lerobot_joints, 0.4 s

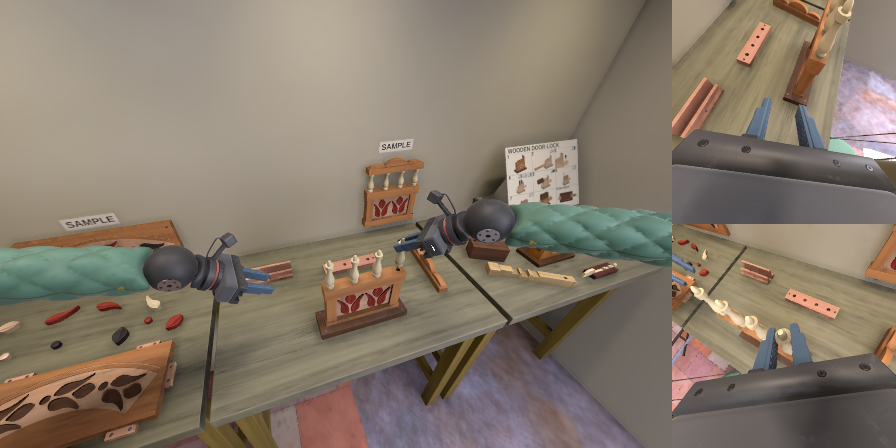R joints 104 79 -112 138 -108 34 16, 604 -242 270, 49 58 -65, 77 -64 0, 18. L joints 103 62 -121 137 -111 22 12, 573 109 209, 27 -73 -63, -94 -34 -1, 35. Torso joints 711. Camera 147 -12 686, 80 -10 -59, -13 -99 0
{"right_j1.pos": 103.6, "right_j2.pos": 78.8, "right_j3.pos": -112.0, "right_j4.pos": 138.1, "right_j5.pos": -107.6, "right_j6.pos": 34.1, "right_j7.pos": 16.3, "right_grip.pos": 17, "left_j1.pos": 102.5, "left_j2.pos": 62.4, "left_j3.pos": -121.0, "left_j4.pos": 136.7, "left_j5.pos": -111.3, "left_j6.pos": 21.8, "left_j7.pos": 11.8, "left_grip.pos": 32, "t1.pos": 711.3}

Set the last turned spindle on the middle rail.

{"right_j1.pos": 102.9, "right_j2.pos": 79.3, "right_j3.pos": -112.2, "right_j4.pos": 137.9, "right_j5.pos": -107.6, "right_j6.pos": 32.6, "right_j7.pos": 15.8, "right_grip.pos": 0, "left_j1.pos": 102.5, "left_j2.pos": 62.4, "left_j3.pos": -121.0, "left_j4.pos": 136.7, "left_j5.pos": -111.3, "left_j6.pos": 21.8, "left_j7.pos": 11.8, "left_grip.pos": 32, "t1.pos": 711.4}
